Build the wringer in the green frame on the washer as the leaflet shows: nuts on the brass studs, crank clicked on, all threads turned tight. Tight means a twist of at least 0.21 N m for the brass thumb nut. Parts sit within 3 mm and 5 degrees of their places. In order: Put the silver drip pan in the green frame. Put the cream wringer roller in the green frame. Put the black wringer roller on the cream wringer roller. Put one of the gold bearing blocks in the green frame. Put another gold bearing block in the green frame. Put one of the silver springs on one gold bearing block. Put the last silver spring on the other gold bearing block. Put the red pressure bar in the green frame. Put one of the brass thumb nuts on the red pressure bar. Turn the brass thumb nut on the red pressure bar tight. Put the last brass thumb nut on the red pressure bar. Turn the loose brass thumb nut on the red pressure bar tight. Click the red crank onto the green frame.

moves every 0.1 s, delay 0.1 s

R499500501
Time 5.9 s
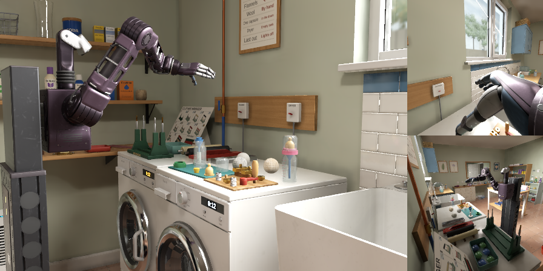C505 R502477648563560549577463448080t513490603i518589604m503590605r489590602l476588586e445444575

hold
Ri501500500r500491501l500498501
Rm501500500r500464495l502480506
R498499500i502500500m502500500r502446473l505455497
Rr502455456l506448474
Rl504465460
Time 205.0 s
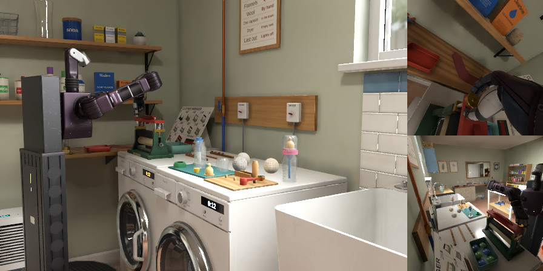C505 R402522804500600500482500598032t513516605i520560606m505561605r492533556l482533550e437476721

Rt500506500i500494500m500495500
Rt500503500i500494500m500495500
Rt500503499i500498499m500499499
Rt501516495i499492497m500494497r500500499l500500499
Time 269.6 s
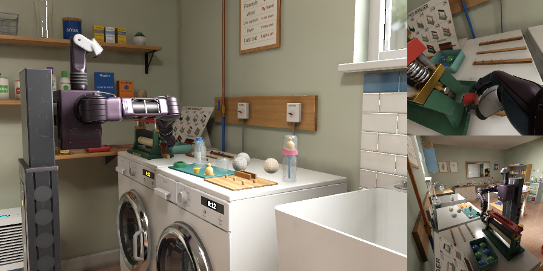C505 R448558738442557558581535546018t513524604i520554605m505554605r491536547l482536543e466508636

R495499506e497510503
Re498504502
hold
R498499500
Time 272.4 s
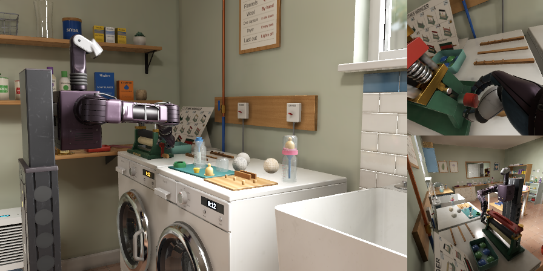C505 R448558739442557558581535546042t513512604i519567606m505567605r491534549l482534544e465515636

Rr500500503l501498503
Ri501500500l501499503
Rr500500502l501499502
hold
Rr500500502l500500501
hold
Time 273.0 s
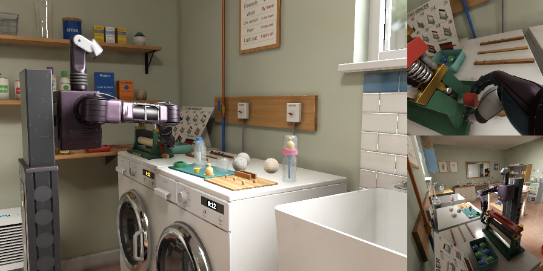C505 R448558739442557558581535546043t513512604i520567606m506567605r492533555l482532549e465515636

hold
R505491494
R511482487
R518474481
R520470478
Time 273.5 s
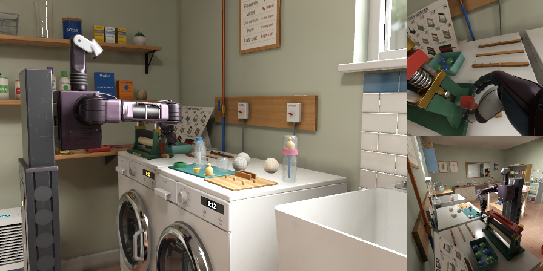C505 R451553735442557558581535546043t513512604i520567606m506567605r492533555l482533550e468513634

R520470478
R517474481
R512481486
R508486491e505489488
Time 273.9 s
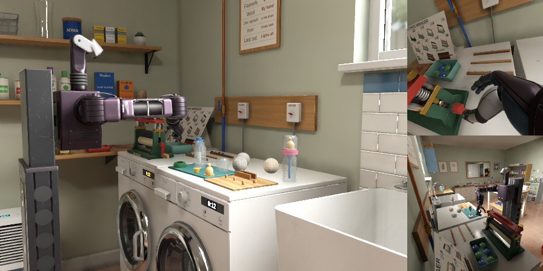C505 R459542727442557558581535546043t513512604i520567606m506567605r492533555l482533550e473507624

R503493495
hold
hold
hold
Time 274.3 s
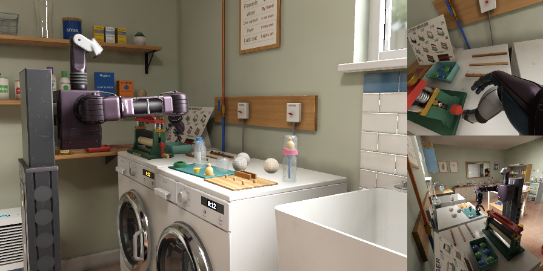C505 R461540725442557558581535546043t513512604i520567606m506567605r492533555l482533550e475504621

hold
hold
hold
hold
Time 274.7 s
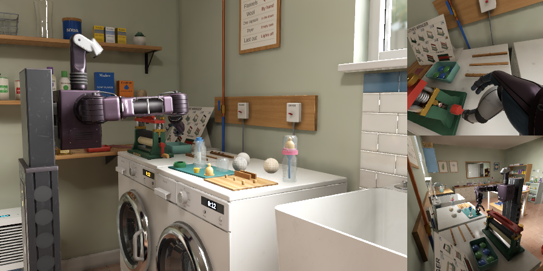C505 R461540725442557558581535546043t513512604i520567606m506567605r492533555l482533550e475504621

hold
hold
hold
hold
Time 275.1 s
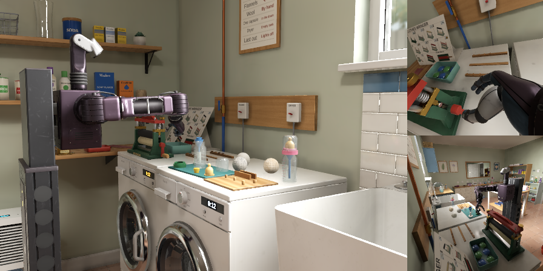C505 R461540725442557558581535546043t513512604i520567606m506567605r492533555l482533550e475504621

done
